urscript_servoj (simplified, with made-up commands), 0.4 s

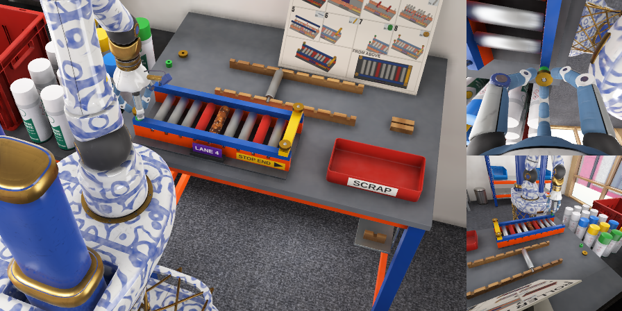R joints -52 9 -34 140 10 33 -152, 328 93 102, -1 0 -100, -95 33 1, 27, tips 0 -22 146, 19 10 146, -19 10 146. Torso joints 539. Base. Camera -529 -518 1077, 61 25 -75, 36 -93 -1
servoj([-0.9015, 0.1610, -0.5983, 2.4447, 0.1724, 0.5746, -2.6460])
rq_move(206)
set_thumb([0.000, -0.022, 0.146])
set_index([0.019, 0.010, 0.146])
set_middle([-0.019, 0.010, 0.146])
set_torso([0.539])
set_base([0.000, 0.000, 0.0000])

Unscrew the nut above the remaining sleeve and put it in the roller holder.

servoj([-1.0077, 0.1690, -0.7096, 2.4401, 0.1997, 0.5912, -1.8270])
rq_move(193)
set_thumb([0.000, -0.025, 0.147])
set_index([0.022, 0.012, 0.146])
set_middle([-0.022, 0.012, 0.146])
set_base([0.000, 0.000, 0.0001])
